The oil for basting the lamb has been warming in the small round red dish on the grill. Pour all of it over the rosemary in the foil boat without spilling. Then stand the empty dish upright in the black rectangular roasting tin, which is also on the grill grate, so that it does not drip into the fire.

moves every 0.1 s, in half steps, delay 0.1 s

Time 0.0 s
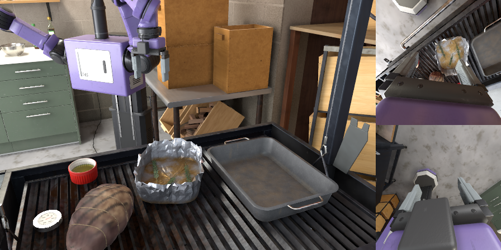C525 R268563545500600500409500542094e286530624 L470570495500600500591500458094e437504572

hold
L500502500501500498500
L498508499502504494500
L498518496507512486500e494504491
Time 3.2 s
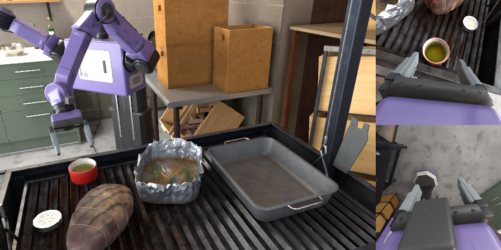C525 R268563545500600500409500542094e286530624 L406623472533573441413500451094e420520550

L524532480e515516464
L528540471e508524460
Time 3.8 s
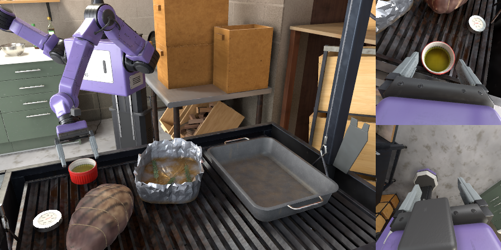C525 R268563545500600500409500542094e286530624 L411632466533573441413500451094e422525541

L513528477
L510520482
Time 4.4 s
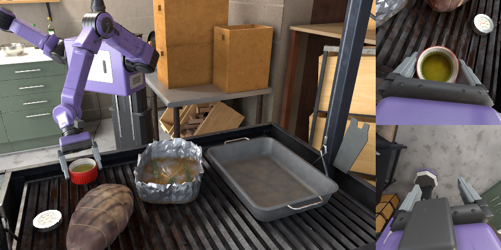C525 R268563545500600500409500542094e286530624 L415639460533573441413500451094e421531537

L500500500
L500500500500502500460
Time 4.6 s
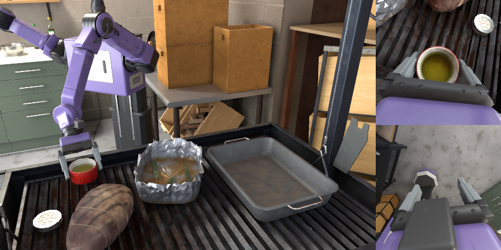C525 R268563545500600500409500542094e286530624 L415639460533573441413500451094e421531537

L500500500500502500460
L500500500500500500460
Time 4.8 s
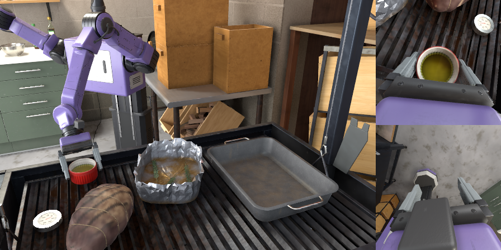C525 R268563545500600500409500542094e286530624 L415639460533573440413500451090e421531537

L500500500500500500490
L500496500500500500490
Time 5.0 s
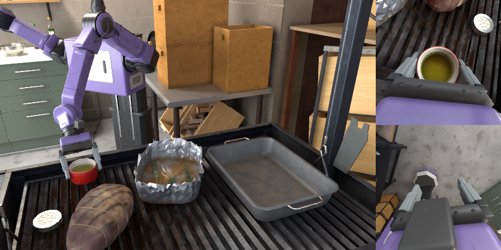C525 R268563545500600500409500542094e286530624 L415639460533573440413500452091e421531537

L500490500500500500490
L502476501
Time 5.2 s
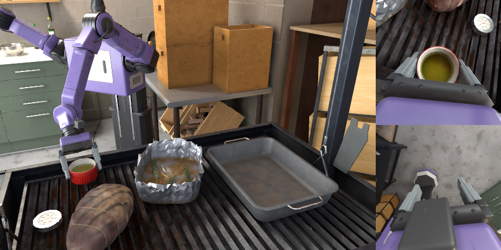C525 R268563545500600500409500542094e286530624 L415639460533573440413500452091e421531537

L502458501
L506440502
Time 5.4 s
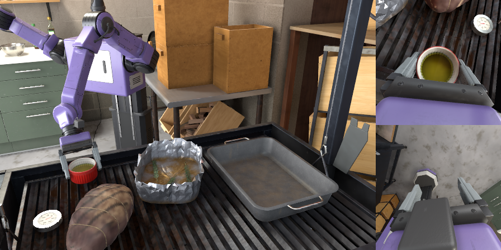C525 R268563545500600500409500542094e286530624 L415638460533573441413500451091e421530537

L511424502e542454520
L518414503e552450524
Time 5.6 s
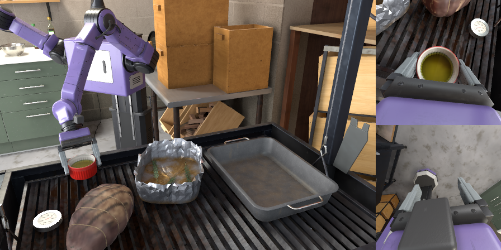C525 R268563545500600500409500542094e286530624 L415633460533573440413500451091e423527538

L522410503e557450527
L523422502
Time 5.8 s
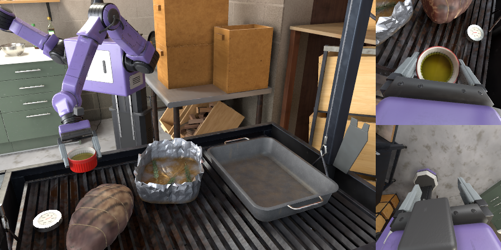C525 R268563545500600500409500542094e286530624 L416626460533573440413500451091e428523541

L519440501
L512464501
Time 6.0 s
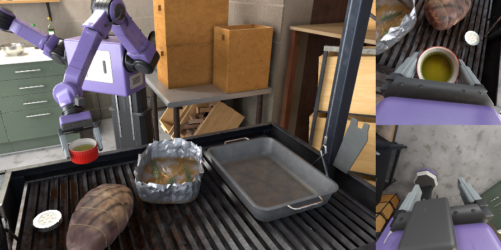C525 R268563545500600500409500542094e286530624 L418618461533573440413500451091e432518543

hold
L502494501
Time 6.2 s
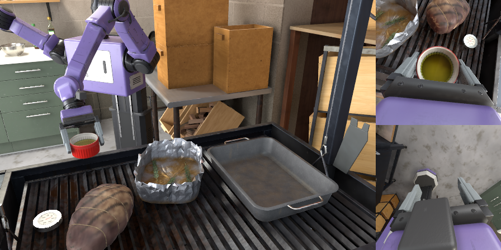C525 R268563545500600500409500542094e286530624 L420615461533573440413500451091e435516545

hold
hold
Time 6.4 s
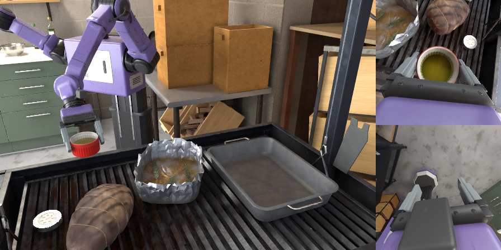C525 R268563545500600500409500542094e286530624 L420614461533573440413500451091e435516545

hold
L508498503
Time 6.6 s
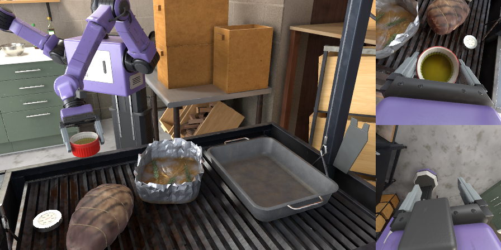C525 R268563545500600500409500542094e286530624 L420614461533573440413500451091e435516545

L518498505500498500500
L541498511500496500500
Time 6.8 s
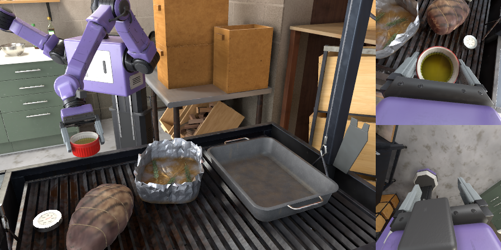C525 R268563545500600500409500542094e286530624 L420614461533573440413500451091e435516545

L561498518500492500500
L588498524500490500500
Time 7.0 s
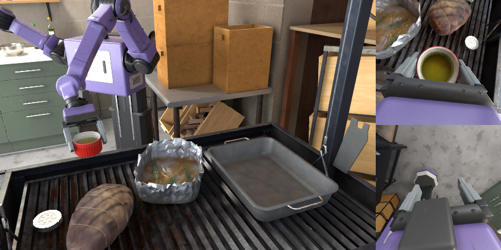C525 R268563545500600500409500542094e286530624 L423614461534573441413500451091e436515546

L606498530500488500500
L618498533500486500500e541476521
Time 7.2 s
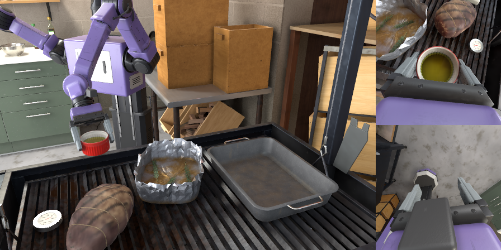C525 R268563545500600500409500542094e286530624 L430614463535573442414500448091e438514547

L620498534500486500500e544478521
L620498534501486498500e542482520
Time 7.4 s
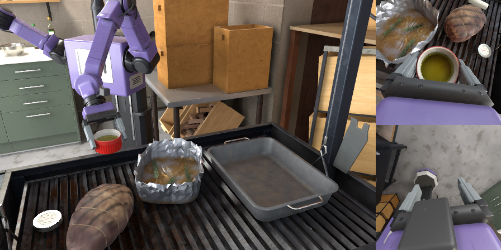C525 R268563545500600500409500542094e286530624 L440614466537573443416500445091e442511549

L620500534501486498500e540486520
L620498534501486498500e540488520
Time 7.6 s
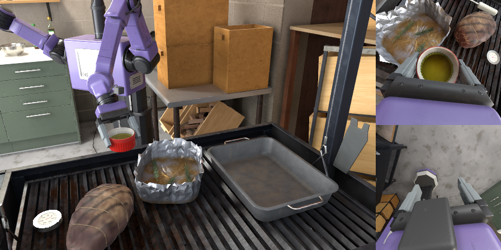C525 R268563545500600500409500542094e286530624 L451614469540573445419500442091e446510551

L620498534500486500500e542488517
L614498532503486499500e543490515
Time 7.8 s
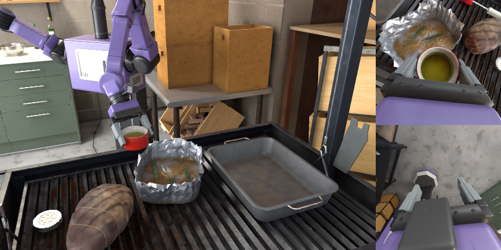C525 R268563545500600500409500542094e286530624 L461614472542573447421500438091e449508553

L605500531506486499500e531494512
L589500525511490498500e520496509
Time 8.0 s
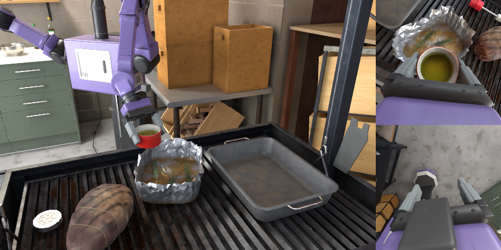C525 R268563545500600500409500542094e286530624 L472614475544574449424500435091e453507554

L572500523517494500500e515498506
L549498517522498500500e527500504
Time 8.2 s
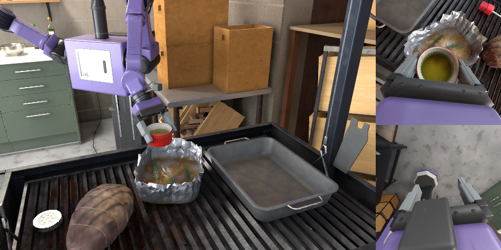C525 R268563545500600500409500542094e286530624 L478614477546574451426501433091e455507555

L533498513526502501500e538502502
L519500508526508501500e543504501
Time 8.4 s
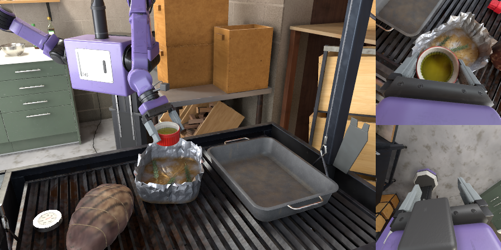C525 R268563545500600500409500542094e286530624 L486614479546578458427506432091e457507556

L508500506528512502500e543506498
L503500502526516501500e537506496
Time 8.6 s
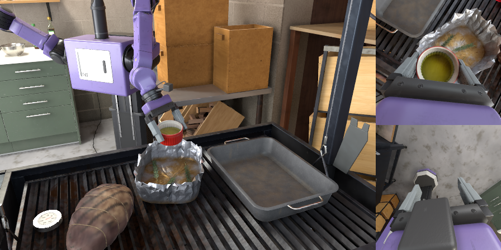C525 R268563545500600500409500542094e286530624 L488614480545581464426512434091e461507556

L503500502527516499500e528508495
L504500501526518498500e520508492
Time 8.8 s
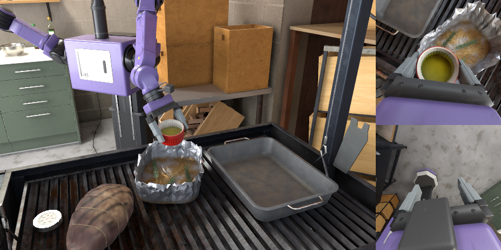C525 R268563545500600500409500542094e286530624 L488615480543584468423516438091e465508556

L504500501523520499500e515508493
L506498499521524498500e512504494
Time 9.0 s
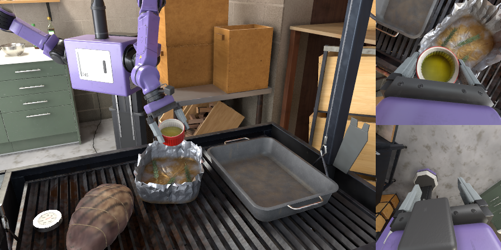C525 R268563545500600500409500542094e286530624 L489615480542587473420522444091e467508555

L507500500521526498500e510506492
L509498497522528496500e508506491
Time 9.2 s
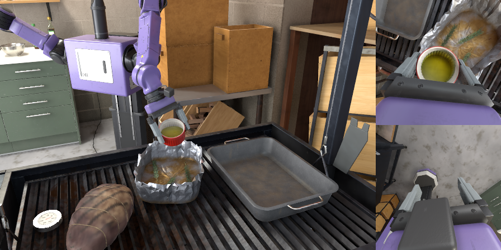C525 R268563545500600500409500542094e286530624 L489615480541588476416525451091e468509554

L509498497523532494500e505508489
L511498495525536493500e505508486
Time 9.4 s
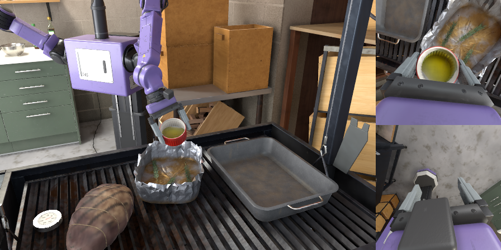C525 R268563545500600500409500542094e286530624 L490615480540589479413529460091e469509554

L509500494526538491500
L510498492527540489500
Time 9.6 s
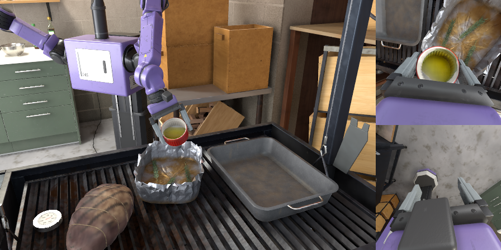C525 R268563545500600500409500542094e286530624 L491615479539590481410534472091e469510553

L508498491526542487500
L510494490529542483500
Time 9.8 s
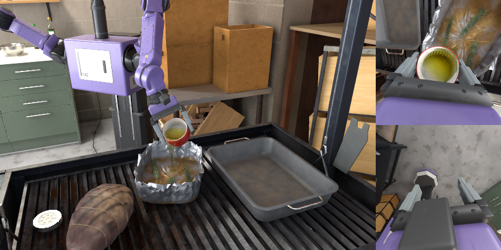C525 R268563545500600500409500542094e286530624 L492615479540590484409538486091e471511551

L508492488528542481500
L505488489528538478500
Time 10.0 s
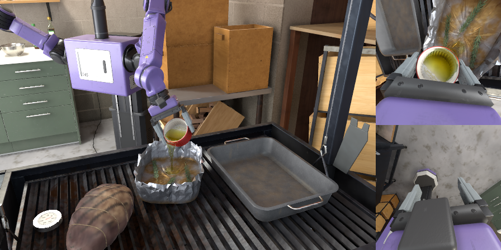C525 R268563545500600500409500542094e286530624 L493615478542590486410543502091e473512550

L502486489526534477500
L501486491527528475500
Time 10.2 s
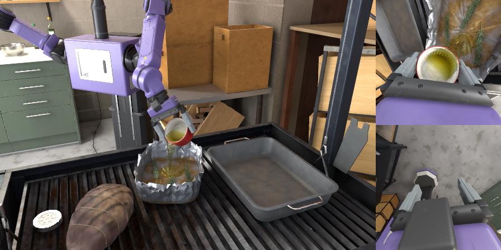C525 R268563545500600500409500542094e286530624 L493614476546588489414548517091e473513548

L500486490527524472500e479516471
L498486492527518472500
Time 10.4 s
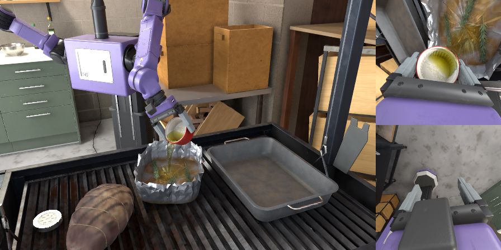C525 R268563545500600500409500542094e286530624 L493613476552585491420552529091e471514546

L497488493525512471500
L496488495526506469500
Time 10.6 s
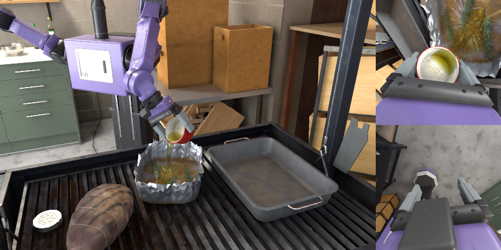C525 R268563545500600500409500542094e286530624 L493612475559581494427556538091e469516543

L495488497526502469500
L493488495526498469500
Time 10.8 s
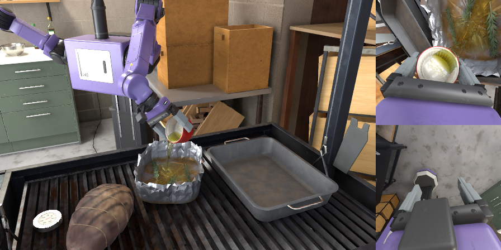C525 R268563545500600500409500542094e286530624 L493611474566576499433559545091e465517540

L493488495526496469500
L493490495526494469500
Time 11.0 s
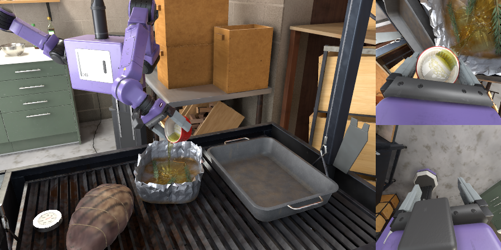C525 R268563545500600500409500542094e286530624 L493610474572569505438561550091e460520536

L492490497526490469500
L492490497525488471500
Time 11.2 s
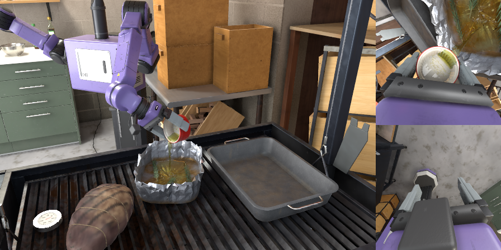C525 R268563545500600500409500542094e286530624 L492609473578561512443563554091e454523532

L492492497527486472500
L492492497525486474500
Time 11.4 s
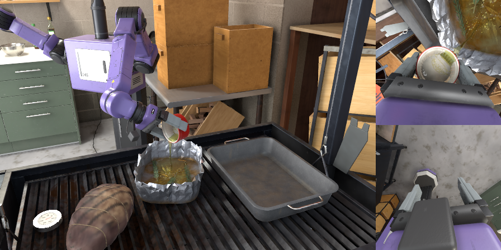C525 R268563545500600500409500542094e286530624 L491609473583552519447563557091e450528529

L492494497527486475500
L493494495522488479500
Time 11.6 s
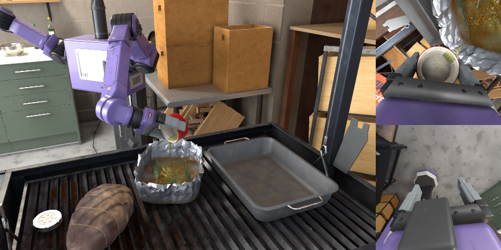C525 R268563545500600500409500542094e286530624 L491608473586544527449562559091e446533525

L495496497519488484500
L497496498512492489500
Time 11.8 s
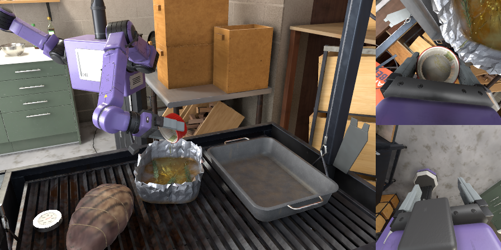C525 R268563545500600500409500542094e286530624 L490608472587535534451561562091e443539522

L498498499508494491500
hold
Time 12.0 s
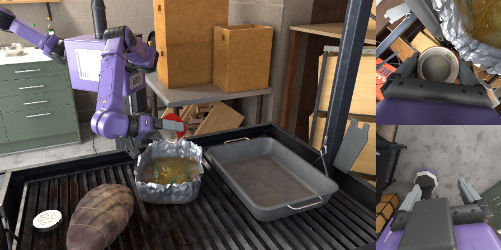C525 R268563545500600500409500542094e286530624 L490607472587530538452560563091e441543521

hold
hold
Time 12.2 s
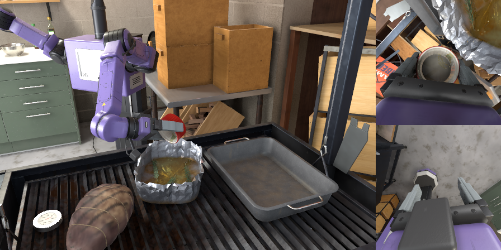C525 R268563545500600500409500542094e286530624 L489607472588528539452560564091e441545520

hold
hold
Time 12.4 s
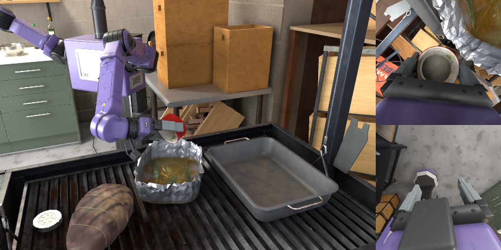C525 R268563545500600500409500542094e286530624 L490607472588528539452560564091e441545520

L499498502
hold
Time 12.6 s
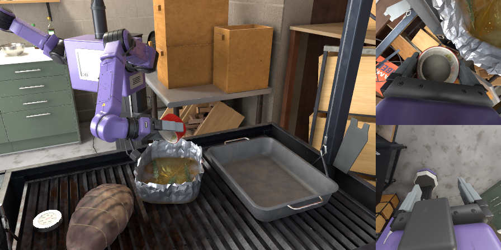C525 R268563545500600500409500542094e286530624 L490607472588528539452560564091e441545520

hold
hold
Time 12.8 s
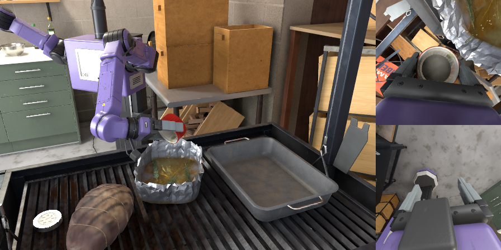C525 R268563545500600500409500542094e286530624 L489607472588528539452560564091e441545520

hold
hold
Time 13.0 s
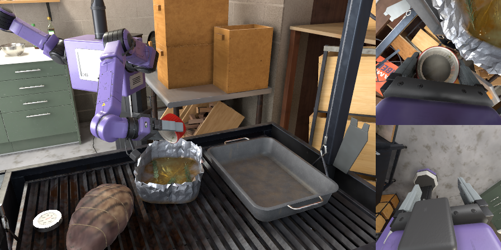C525 R268563545500600500409500542094e286530624 L489607472588528539452560564091e441545520

hold
L502500501498502503500
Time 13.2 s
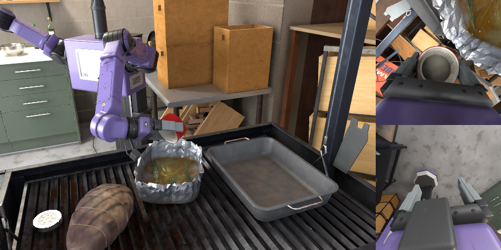C525 R268563545500600500409500542094e286530624 L489607472588528539452560564091e441545520

L502500504492502509500
L505502506481504516500
